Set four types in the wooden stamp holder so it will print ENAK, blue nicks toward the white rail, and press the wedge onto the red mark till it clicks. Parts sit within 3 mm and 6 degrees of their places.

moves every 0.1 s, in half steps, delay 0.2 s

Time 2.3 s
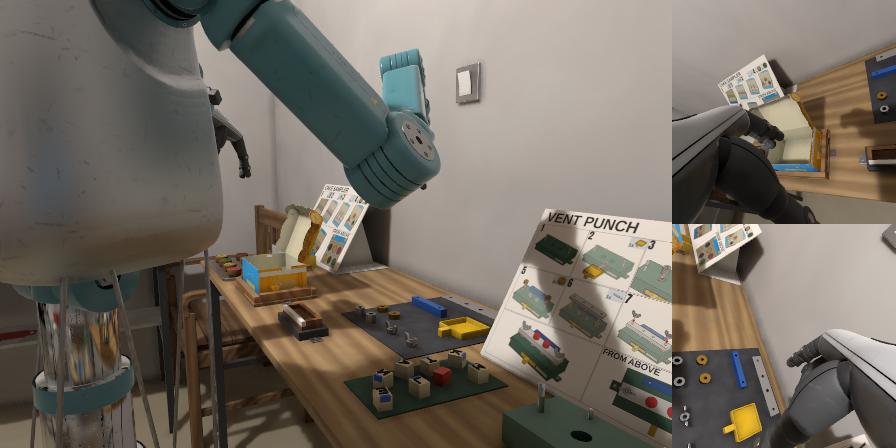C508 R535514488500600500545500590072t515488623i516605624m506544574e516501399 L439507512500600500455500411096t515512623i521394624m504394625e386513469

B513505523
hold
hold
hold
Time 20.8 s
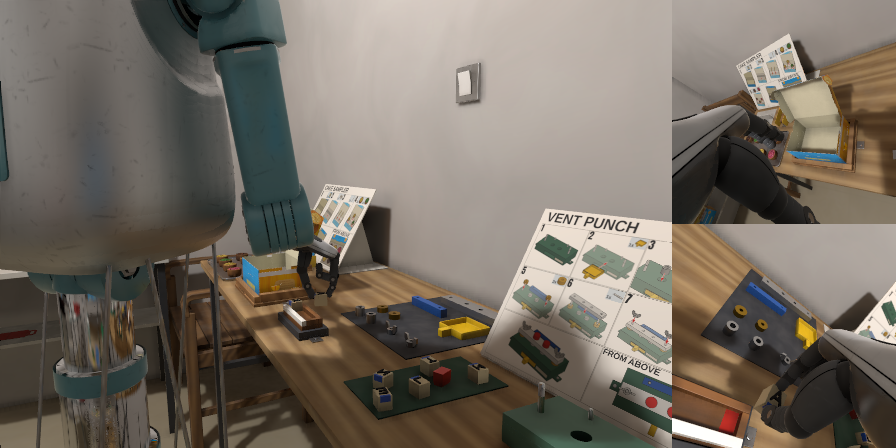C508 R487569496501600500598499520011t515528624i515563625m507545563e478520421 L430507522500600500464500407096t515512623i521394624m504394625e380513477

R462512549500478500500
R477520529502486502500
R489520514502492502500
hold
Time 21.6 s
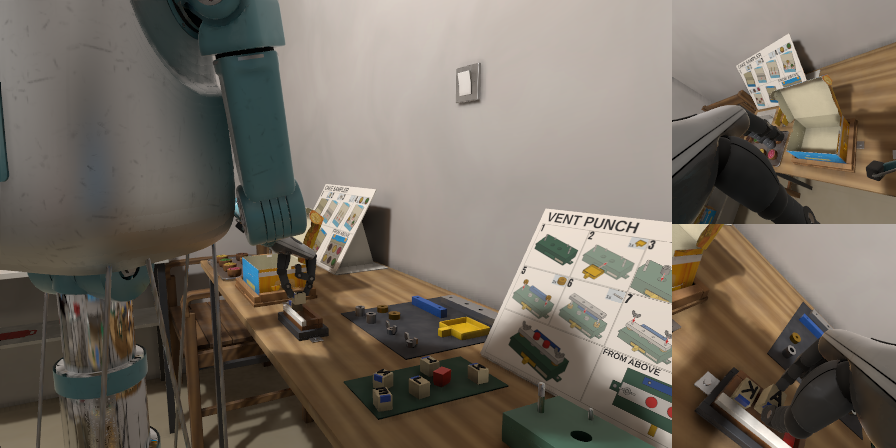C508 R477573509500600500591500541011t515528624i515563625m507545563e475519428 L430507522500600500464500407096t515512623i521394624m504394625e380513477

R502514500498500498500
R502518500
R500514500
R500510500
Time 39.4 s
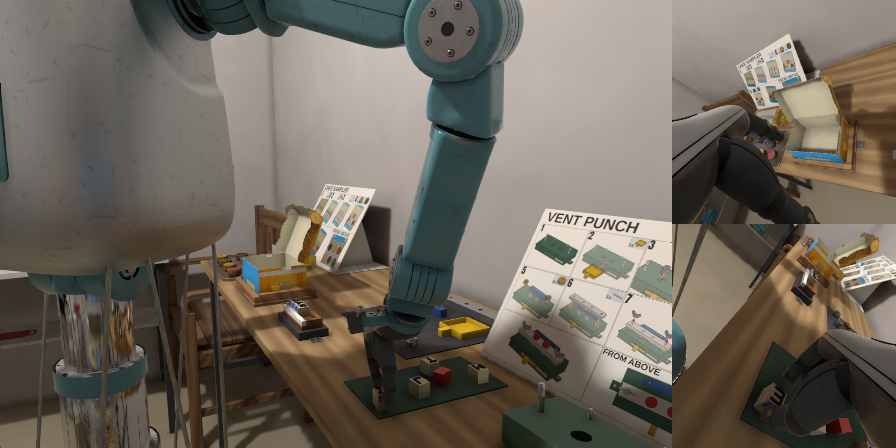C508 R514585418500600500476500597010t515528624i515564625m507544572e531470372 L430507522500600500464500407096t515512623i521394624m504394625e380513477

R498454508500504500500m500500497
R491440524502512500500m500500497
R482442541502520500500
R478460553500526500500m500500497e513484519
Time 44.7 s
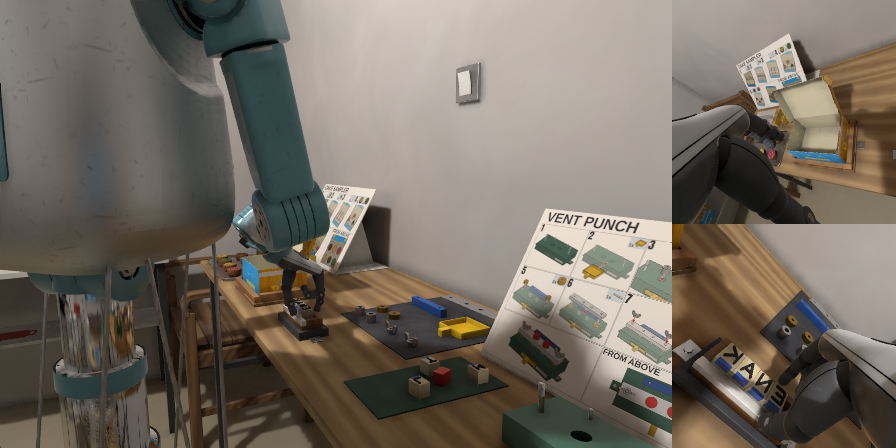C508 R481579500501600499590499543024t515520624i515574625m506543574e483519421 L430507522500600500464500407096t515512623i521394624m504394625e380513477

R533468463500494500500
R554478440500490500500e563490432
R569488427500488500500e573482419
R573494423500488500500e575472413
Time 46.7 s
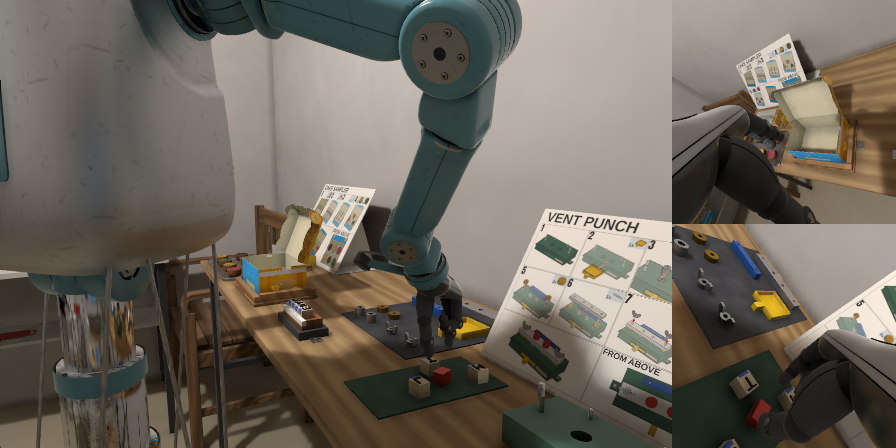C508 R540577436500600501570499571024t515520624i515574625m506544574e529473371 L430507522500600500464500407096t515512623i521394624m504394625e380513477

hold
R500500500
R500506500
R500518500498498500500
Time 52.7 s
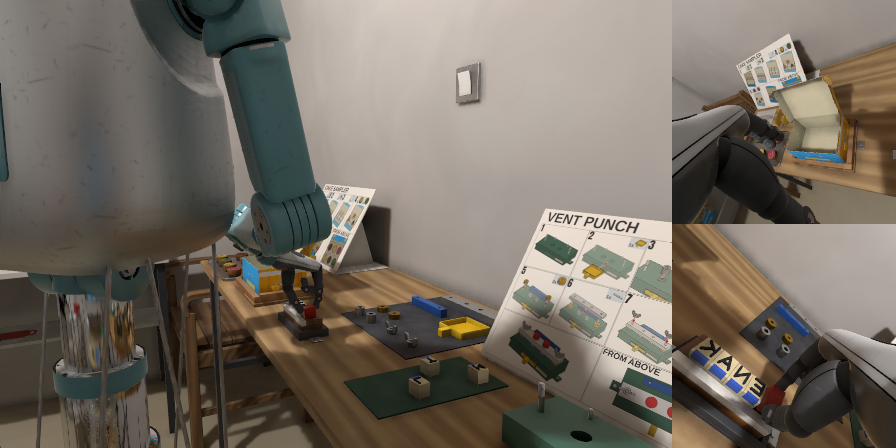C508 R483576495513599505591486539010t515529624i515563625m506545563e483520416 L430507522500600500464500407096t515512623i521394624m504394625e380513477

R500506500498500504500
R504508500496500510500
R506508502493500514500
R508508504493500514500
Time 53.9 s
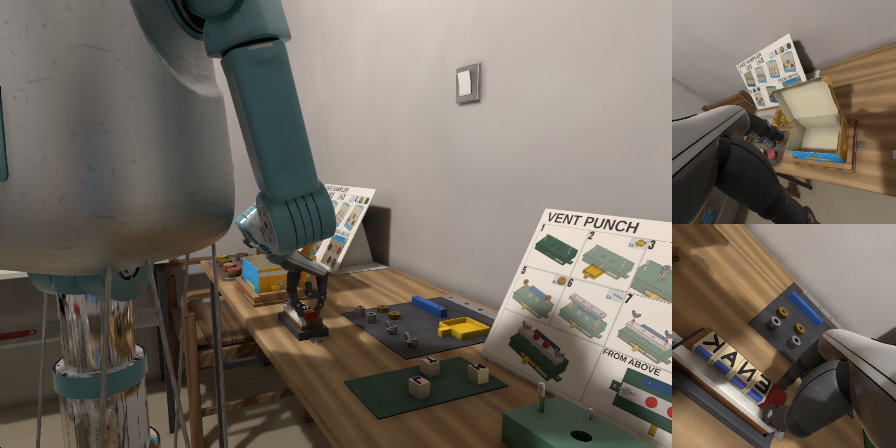C508 R483579495500600500592500540010t515529624i515563625m506545563e485519417 L430507522500600500464500407096t515512623i521394624m504394625e380513477

R500510500t504530488i505472487
R500514498
R500518498500500500500
R500520498
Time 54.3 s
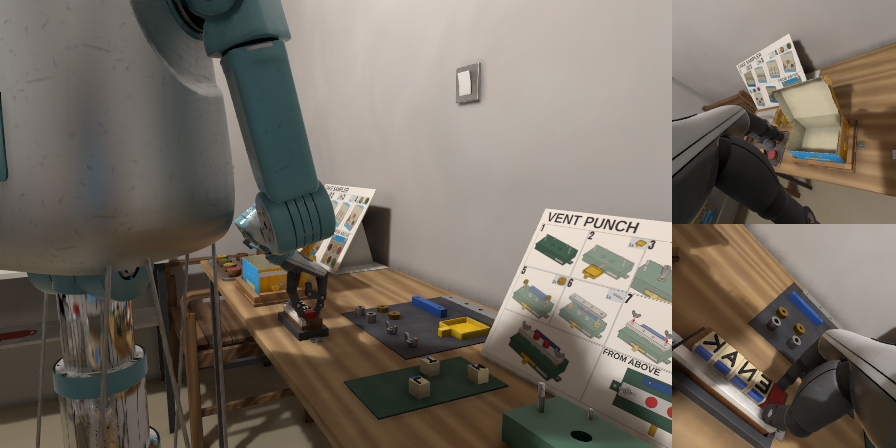C508 R483579495501600500592499540010t515529624i516563625m506545563e485519417 L430507522500600500464500407096t515512623i521394624m504394625e380513477

R500522500
hold
hold
hold
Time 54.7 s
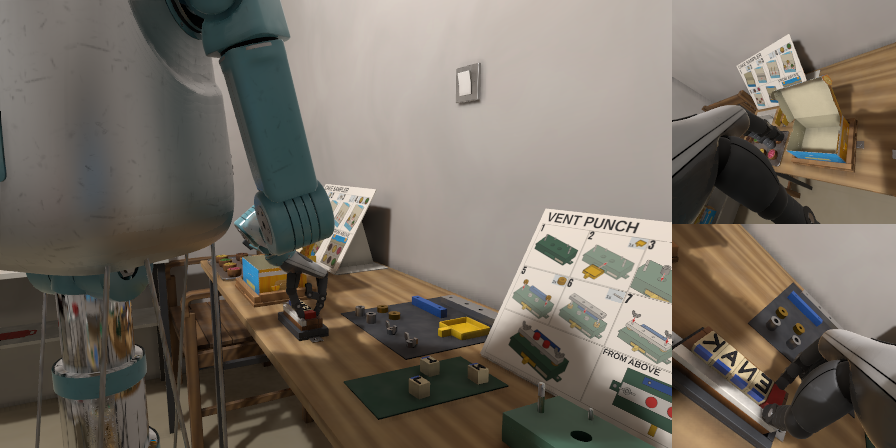C508 R483580495501600501592499539010t515529624i517562625m506545563e485519417 L430507522500600500464500407096t515512623i521394624m504394625e380513477

R500516500
R500508500
R500502500
R500498500
R500496500
R498496502
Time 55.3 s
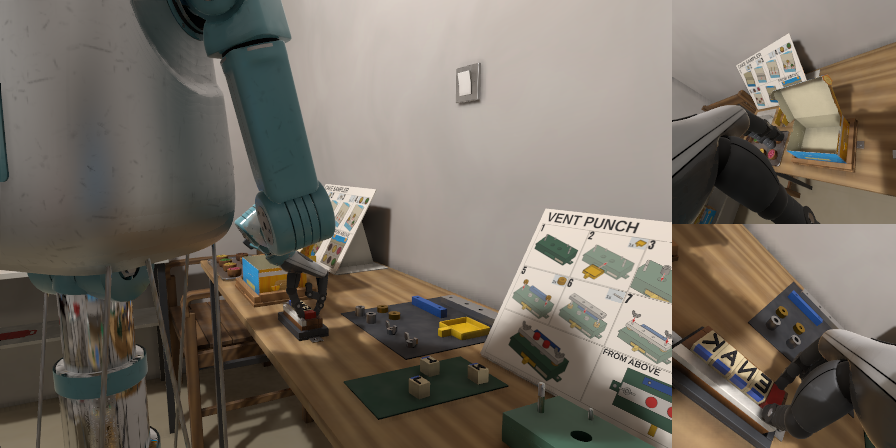C508 R483579495501600500592500539010t516529624i517563625m506545563e485520416 L430507522500600500464500407096t515512623i521394624m504394625e380513477

R498496502
hold
hold
hold
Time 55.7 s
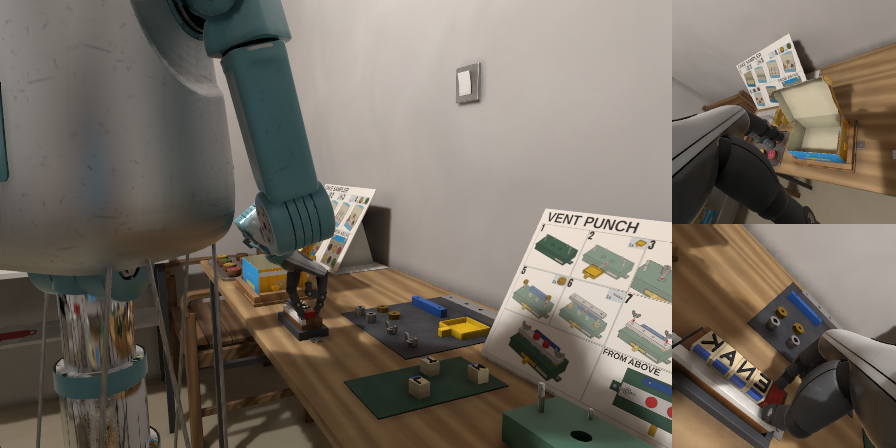C508 R483579495501600500592499539010t516529624i517563625m506545563e485520416 L430507522500600500464500407096t515512623i521394624m504394625e380513477

R500502500t501516496i501485495
R500504500t501500500i500499500
Rt500499500i500501500
Rt500499500i500502500
Rt500499500
R500498500t500498500i500502500
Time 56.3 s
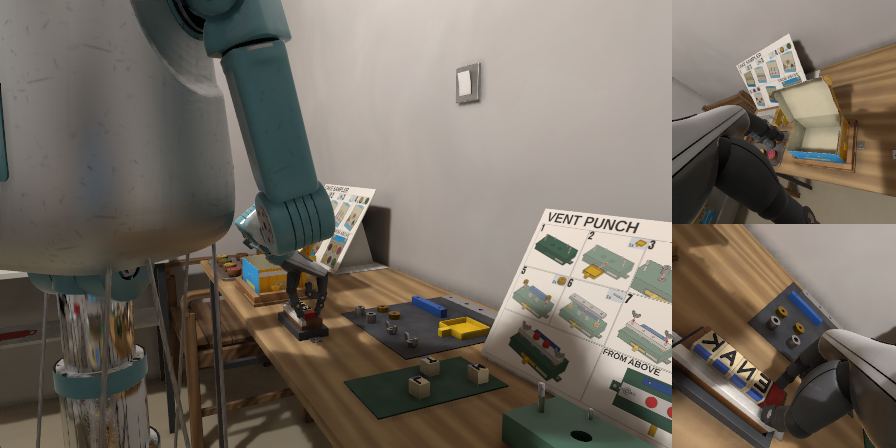C508 R483579495501600500592499540013t515527624i517564625m506545563e485520416 L430507522500600500464500407096t515512623i521394624m504394625e380513477

R500486500t500491500i500509500m500499504e508498502
R498470498i499511500m500499506e512498500
R492452492i499508500
R487438485i499503500m500500506
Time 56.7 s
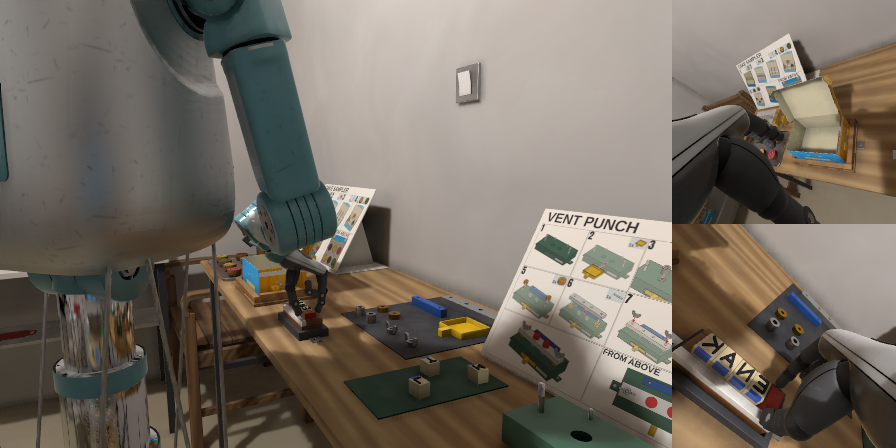C508 R483576495500600500592500540023t515520624i517572625m506544566e486519416 L430507522500600500464500407096t515512623i521394624m504394625e380513477

R481434481m500500506
R481438481i499500500
R483452483m500500503
R488466488
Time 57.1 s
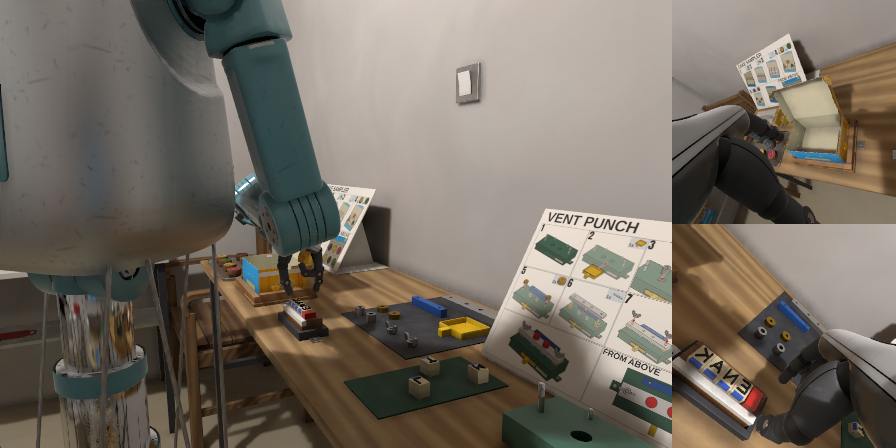C508 R479563491501600500592499540027t515517624i516576625m506544573e486520414 L430507522500600500464500407096t515512623i521394624m504394625e380513477

R494482494
hold
hold
R500500500
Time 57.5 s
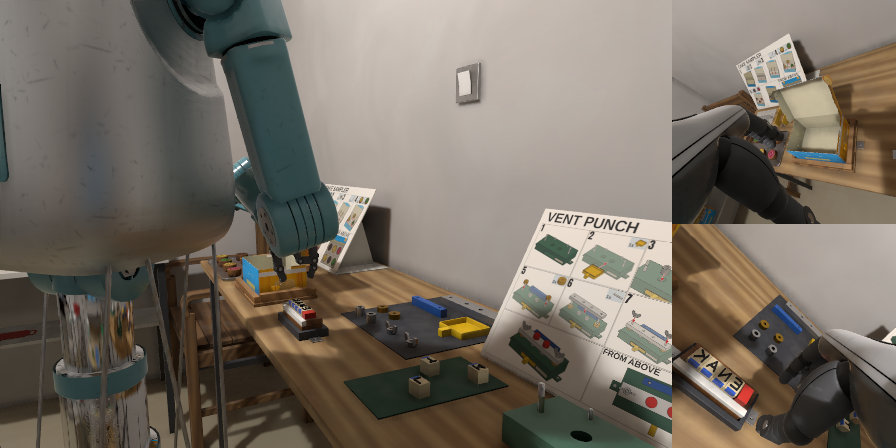C508 R478558490500600500592500540027t515517624i515576625m506544574e486520414 L430507522500600500464500407096t515512623i521394624m504394625e380513477

hold
hold
hold
hold
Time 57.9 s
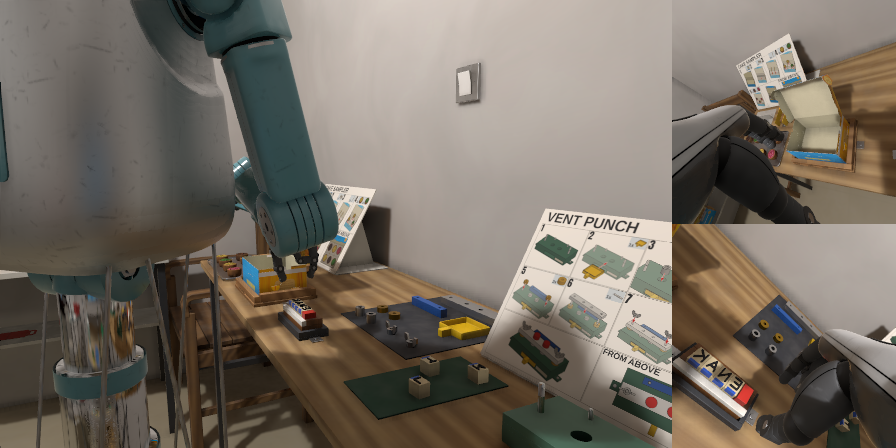C508 R478558489501600500592500540027t515517624i515576625m506544574e486520414 L430507522500600500464500407096t515512623i521394624m504394625e380513477

hold
hold
hold
hold
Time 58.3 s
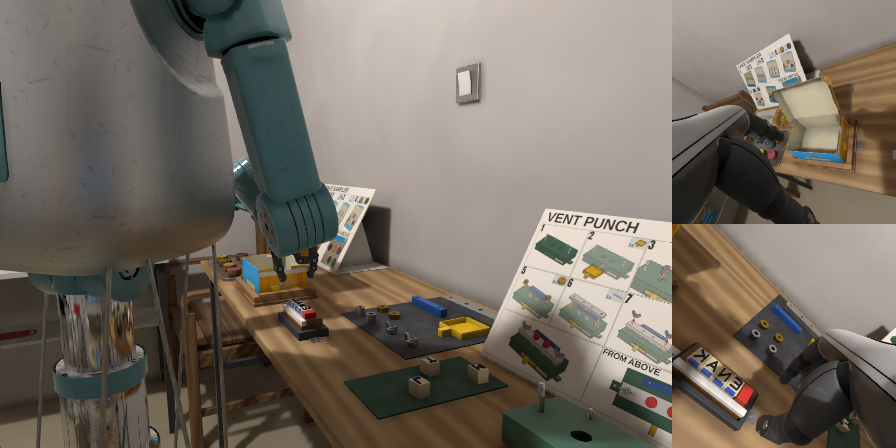C508 R478558490501600500592500540027t515517624i515576625m506544574e486520414 L430507522500600500464500407096t515512623i521394624m504394625e380513477

done
